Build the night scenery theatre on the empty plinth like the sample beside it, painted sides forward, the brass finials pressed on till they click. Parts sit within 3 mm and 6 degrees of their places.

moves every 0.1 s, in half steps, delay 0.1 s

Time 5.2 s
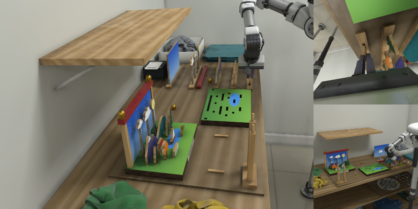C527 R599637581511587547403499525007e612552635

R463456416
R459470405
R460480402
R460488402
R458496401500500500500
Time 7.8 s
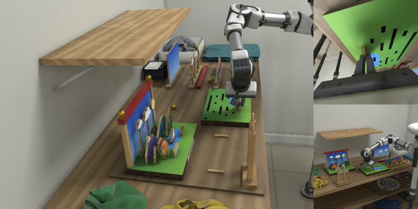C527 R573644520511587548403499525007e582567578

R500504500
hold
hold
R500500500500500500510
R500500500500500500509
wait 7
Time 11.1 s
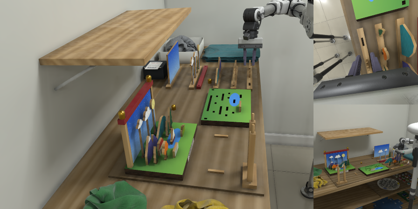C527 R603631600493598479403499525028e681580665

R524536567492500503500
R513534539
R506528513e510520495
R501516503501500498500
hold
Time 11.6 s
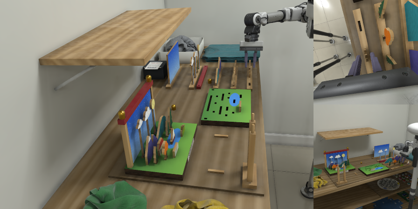C527 R606639610492597475403499525028e693589663

hold
hold
R499516497
R499532497
R501540498
R500538500500500500489
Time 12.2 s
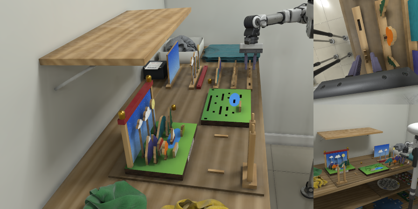C527 R606644610493597475403499525028e693591663

R500526500
R500512500
R500504500
hold
hold
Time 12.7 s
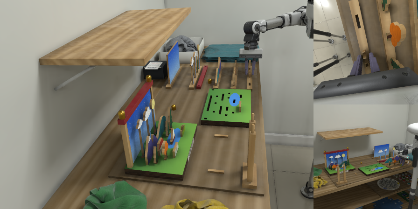C527 R606648610493597475403499525017e693593662

R500500500500500500483
hold
hold
hold
R500492500
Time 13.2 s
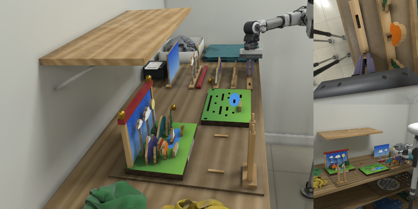C527 R606648610493597475403499525008e693593662

R500480500
R495460492
R488440474
R480436452
R469446429
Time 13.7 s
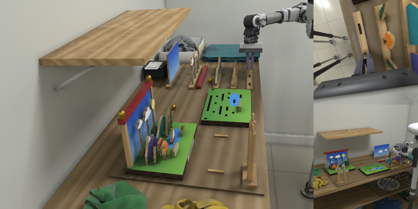C527 R604636604492597476403499525007e686586664

R462462413
R461474406
R461484404
R459490405
R457496405e375488474
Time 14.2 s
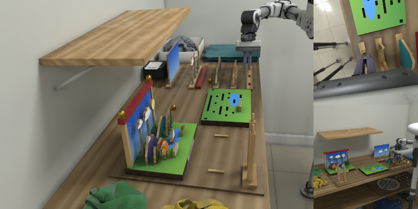C527 R593630579493597475403499525007e654578664

R459504403e377492464
R459512403e383494458
R460520408e391498450
R465530418
R473540436
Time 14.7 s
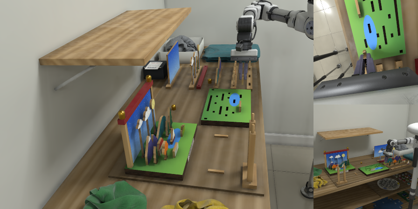C527 R583634553493597475403499525007e623577651

R483540459
R493534485
R499520497
R499508502
hold
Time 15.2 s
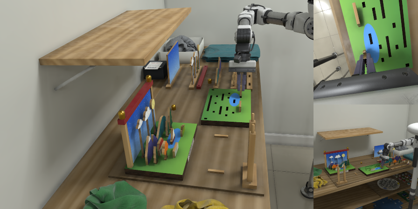C527 R580641548492596475403499525007e617580648

hold
R502500501
R502502501
R501506498
R501508498
R500508500
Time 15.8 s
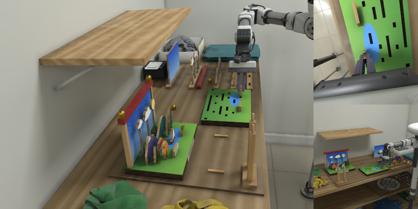C527 R580642548492596475403499525007e617581647

R500506500
R500506500
R500510500
R500516500
R500516500
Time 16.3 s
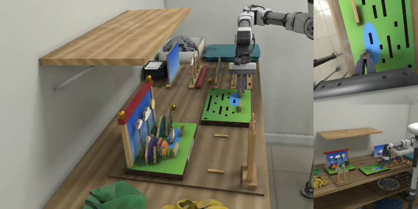C527 R580644548492596475403499525007e617582647

hold
hold
R500500500498500499510
R500500500498500499508
hold
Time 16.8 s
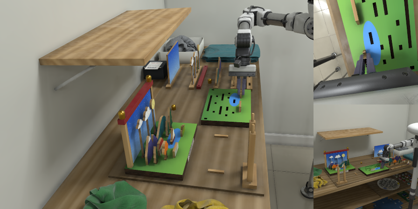C527 R580646548492596474403499525007e617583648

hold
hold
hold
R500498500
R500486500
R502472501
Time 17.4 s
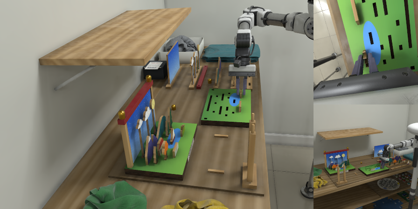C527 R580645548492596474403499525015e617582648

R502462507
R503458520502500501505
R507464550503500499500
R513470580505500498513
R516478600507500498500
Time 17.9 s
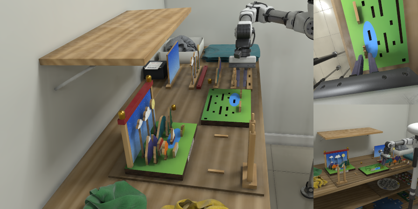C527 R582636555493597476403499525017e627577654

R517482607507500498500
R517488609510500497500e591498536
R517490609512500496500
R517494609512498496500
R519496610512500496500
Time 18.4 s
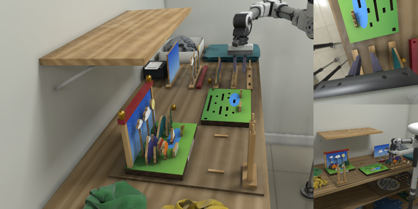C527 R586631585495599484403499525028e652575663

R519496610511500498500
R518498611511500498500
R516500611512500496500
R517502609510500495500
R517506609510500497500
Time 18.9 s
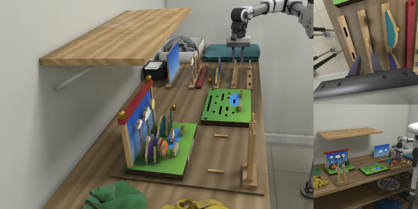C527 R591631615498600494403499525028e672573665

R517510607509500499500
R515516591507500498500
R512520571
R506524541
R503522516502500501500
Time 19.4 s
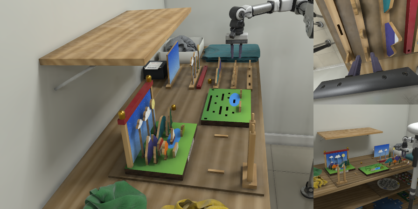C527 R595635640499600499403499525028e683575664

R501514503
hold
hold
hold
R498512499
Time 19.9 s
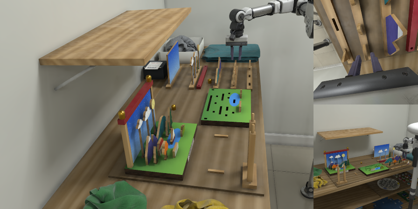C527 R595637641499600500403499525028e684575664

R498526499
R498532499
R498530499500500500489
R500520500
R500510500
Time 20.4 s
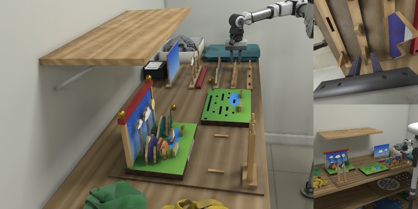C527 R595644641499600500403499525026e683579665

R500504500
hold
hold
R500500500500500500483
hold
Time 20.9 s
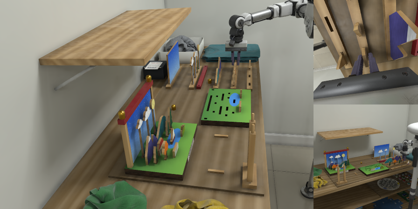C527 R595645641499600500403499525008e683579665

hold
hold
R500496500
R500486500
R498468499
R498442495
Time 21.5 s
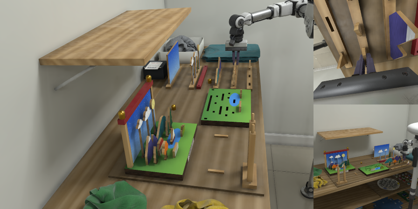C527 R595643640499600500403499525007e683577665

R496420488e491466496
R491418462
R481428437
R475442420
R472454410
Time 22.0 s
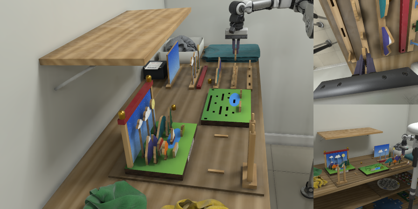C527 R592623630499600500403499525007e675567664

R472466404
R471474401
R471478401
R469482401
R470488399
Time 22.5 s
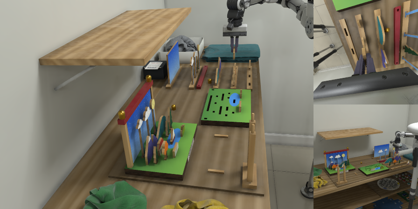C527 R584615603499600500403499525007e653559660

R470492399
R470494399
R470496399
R470500399
R469504401
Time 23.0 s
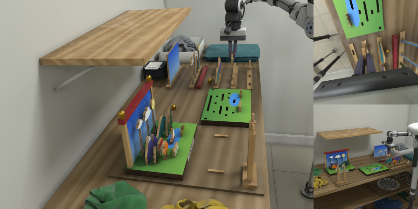C527 R576613575499600500403499525007e627553648

R469506401e407524441
R470510399e408534438
R470514399e418516428
R471518401
R471524401
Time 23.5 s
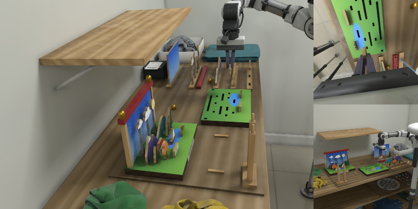C527 R567615547499600500403499525007e603556629

R470532403
R474546411
R478558423
R485566449
R493568478
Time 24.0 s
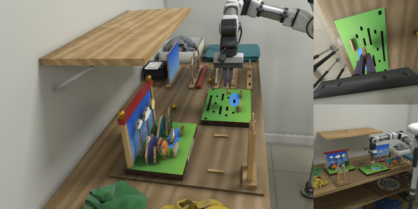C527 R561627524498600500403499525007e590563609

R500552496
R500532500
R500514500
hold
hold
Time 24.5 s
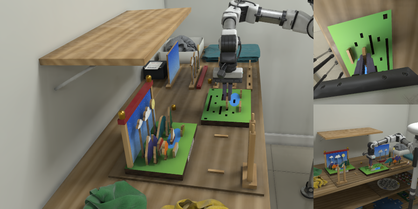C527 R560637522498600499403498525007e589567608

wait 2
R501504498501500498500
R501508498501502498500
R501508498
R500506500
R500506500
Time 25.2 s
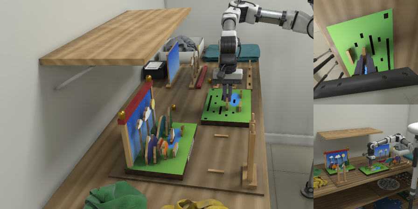C527 R560639522499600500403499525007e588567608

R500508500
R501514498
R500518500
R500512500
hold
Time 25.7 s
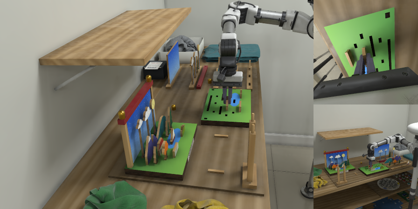C527 R560642522499600500403499525007e588569608

hold
R500500500500500500510
R500500500500500500508
hold
hold
R500498500
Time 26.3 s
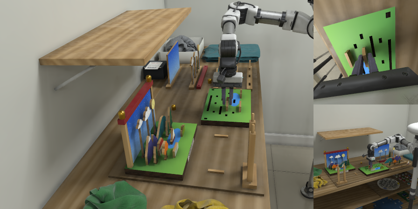C527 R560642522499600499403499525015e588569608

R500486500
R499472502
R502466507
R507466515500500500505
R519472539
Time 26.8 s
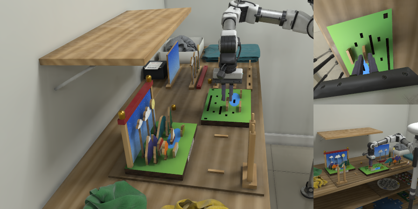C527 R561636523499600499403499526015e590565610

R532480568500500500513
R540488586
R544492593
R545492596
R546494599
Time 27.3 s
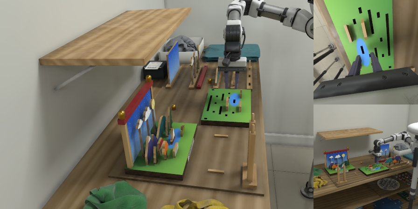C527 R570632544498600499403499525028e604561631

R546496599
R545496596
R545498596e593506571
R547498597
R546500599
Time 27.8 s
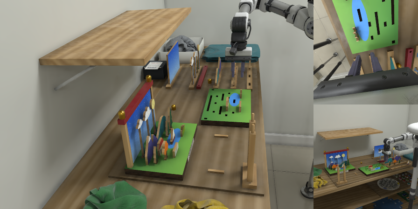C527 R583631570499600500403499525028e629562652

R545500596
R545500596
R544502598500498500500
R544502598
R545502596
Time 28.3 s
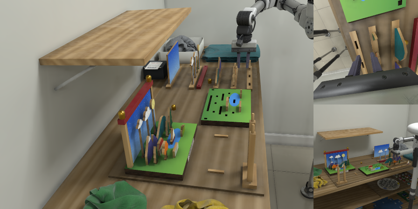C527 R595631597499600499403499525028e663565663

R545504596
R547506597
R545506596
R542508593
R537510578
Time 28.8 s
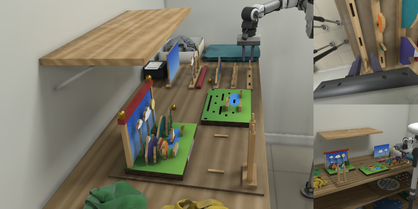C527 R608632624499600499403499525028e693569662

R530512563
R518516537
R507518515
hold
hold
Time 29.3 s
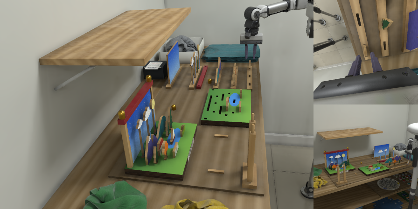C527 R613636636499600500403499525028e701571660

hold
R501518498
R501536498
R500542500
R500538500502502501489
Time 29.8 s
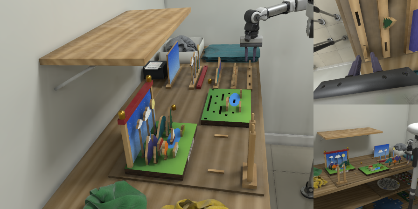C527 R613641636499600500403499525028e701574660

R500528500
R500514500500500500500
R498504499
hold
R500500500
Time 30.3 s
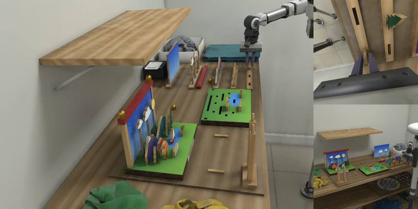C527 R613646636499600500403499525017e700576660

R500500500500500500483
hold
R500500500
hold
R500498500
R500486500
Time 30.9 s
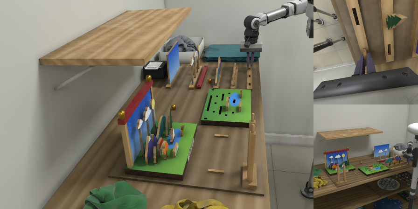C527 R613646636499600500403499525007e700576660

R499470497
R491452479
R480442456
R470448431e440474512
R464460414e420478515
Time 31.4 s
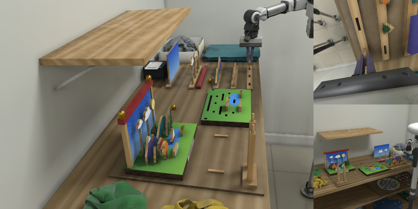C527 R610635629499600501403499525007e693569662

R459472405e403480515
R457478405
R458484403
R456488400
R456492402
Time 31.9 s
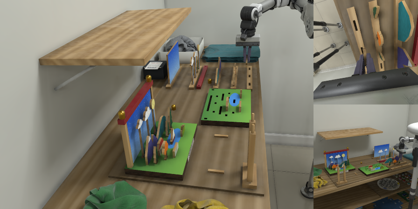C527 R599628602499600501403499525007e663563663

R458494403
R458496403
R456498400
R456502402
R458506403
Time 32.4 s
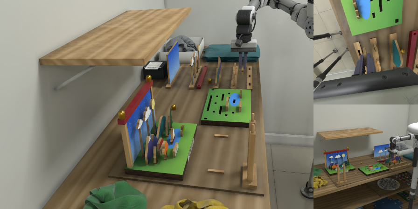C527 R587627575499600500403499525007e630558652

R458508403
R458510403
R458516403
R459522405
R466532421
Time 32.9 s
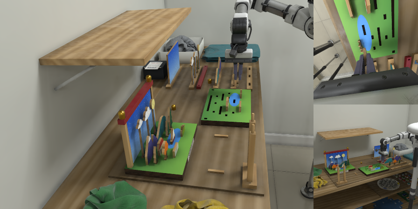C527 R575630548499600500403499525007e604559631

R474538439
R485534467
R495526490
R500514500
hold
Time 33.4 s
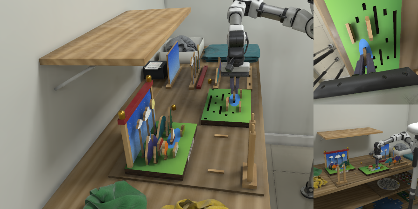C527 R571639537498600500403499525007e597563623

hold
hold
R500502500
R500506500
R500508500
R500508500
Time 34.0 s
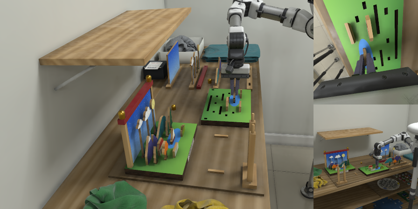C527 R571640537498600500403499525007e597564623

R501508498
R501508498
R500512500
R500516500
R500512500
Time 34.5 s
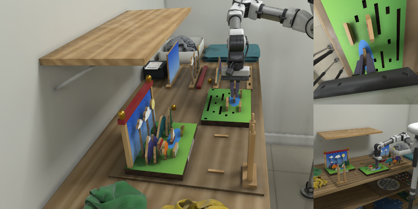C527 R571643537498600500403498525007e596565623

hold
hold
R500500500498498499510
R500500500498498499508
R500500500500500500500
hold
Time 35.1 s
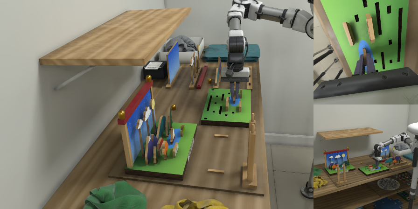C527 R571643537499600499403499524007e596566623

hold
hold
R500498500
R500488500
R500472500
